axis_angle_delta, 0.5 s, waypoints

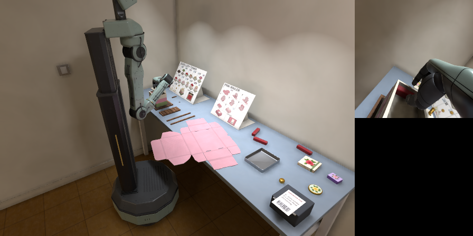R 191 359 136, -19 41 -89, -26 85 45, 17, tips 20 31 149, 20 82 150, 8 52 89, -14 48 80. Base. Camera 149 -1343 824, 11 86 -50, 99 -15 -5

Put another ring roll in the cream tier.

position: 6.4 -6.3 2.4; rotation: -0.15 0.11 -0.98 16.4; gripper: 1.7; thumb: 0.0 0.0 0.0; index: 0.0 0.0 0.0; middle: 0.0 0.0 0.0; ring: 0.0 0.0 0.0
